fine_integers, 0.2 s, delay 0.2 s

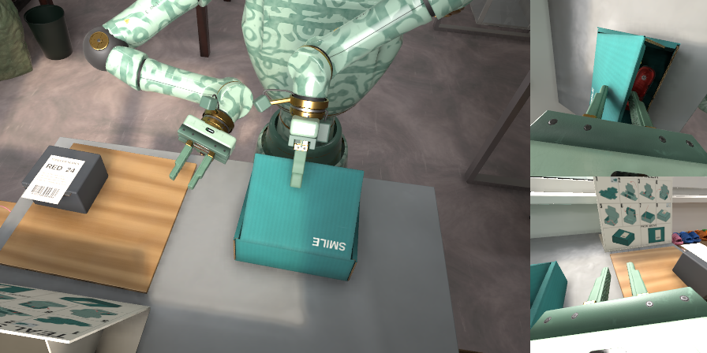R 518 -238 911, 91 -30 -28, -24 -94 25, 30. L 507 -17 948, 49 -2 -87, -87 4 -49, 38. Base. Camera 1025 -32 1557, -64 -6 -77, -14 99 4
51850,-23810,91115,22652,-639,16343,3018,50698,-1709,94766,-18949,19744,-5141,3751,0,0,0

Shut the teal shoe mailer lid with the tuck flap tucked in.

55676,-32070,90519,21434,-612,9884,3018,48914,-1603,91694,-18187,18987,-6170,5259,3,-3,-1
